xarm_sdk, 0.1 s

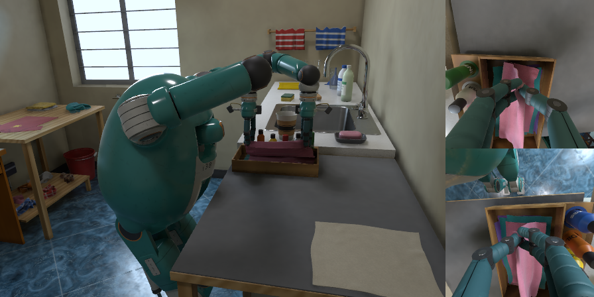R 226 200 95, 0 -12 -99, -5 99 -12, 0, tips 0 -6 145, 12 4 147, -12 5 147. L 434 218 99, 1 -12 -99, 5 -99 12, 0, tips 0 7 146, 12 -4 147, -12 -5 147. Base. Camera 516 -1000 524, -29 89 -35, 95 30 -4
right.set_servo_cartesian([226.4, 200.4, 95.4, -173.2, -0.2, -177.1])
right.set_gripper_position(0)
right.move_thumb(0.0, -6.0, 145.1)
right.move_index(11.5, 4.4, 146.6)
right.move_middle(-11.5, 4.9, 146.6)
left.set_servo_cartesian([434.2, 218.4, 99.1, 173.3, 0.0, 3.1])
left.set_gripper_position(0)
left.move_thumb(0.0, 6.7, 145.8)
left.move_index(11.5, -4.2, 147.0)
left.move_middle(-11.5, -5.3, 147.3)
base.move(0.0, 0.0, 0.0)

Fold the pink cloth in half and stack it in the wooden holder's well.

right.set_servo_cartesian([226.5, 210.9, 110.6, -175.1, -0.1, -177.1])
right.move_thumb(0.0, 14.6, 133.4)
right.move_index(11.5, -11.4, 138.2)
right.move_middle(-11.5, -11.9, 138.1)
left.set_servo_cartesian([433.9, 228.2, 114.3, 175.4, -0.2, 3.1])
left.move_thumb(0.0, -16.1, 133.4)
left.move_index(11.5, 12.8, 138.4)
left.move_middle(-11.5, 13.2, 137.7)
base.move(0.0, -0.1, 0.0)
